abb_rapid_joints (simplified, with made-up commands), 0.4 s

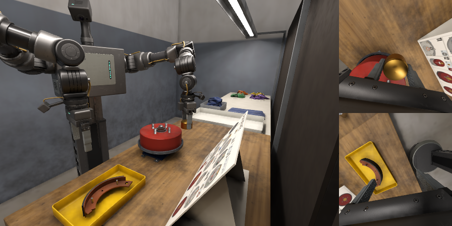R joints 108 28 -115 114 -69 8 84, 479 -199 172, 0 0 -100, -100 -1 0, 110. L joints 104 27 -119 90 -68 12 32, 574 253 152, 1 0 -100, 87 -49 1, 57. Torso joints 807. Base. Camera 1054 -337 425, -69 67 -27, 69 72 2
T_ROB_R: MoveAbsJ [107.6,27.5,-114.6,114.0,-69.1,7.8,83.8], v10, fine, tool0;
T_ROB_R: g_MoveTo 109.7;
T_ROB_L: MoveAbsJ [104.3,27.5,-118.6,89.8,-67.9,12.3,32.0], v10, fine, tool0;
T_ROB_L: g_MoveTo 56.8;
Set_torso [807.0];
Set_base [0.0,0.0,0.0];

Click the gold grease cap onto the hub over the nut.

T_ROB_R: MoveAbsJ [107.5,27.5,-114.6,114.1,-69.1,7.7,83.9], v10, fine, tool0;
T_ROB_L: MoveAbsJ [107.9,25.4,-113.2,107.3,-70.5,10.9,51.4], v300, fine, tool0;
T_ROB_L: g_MoveTo 46.8;
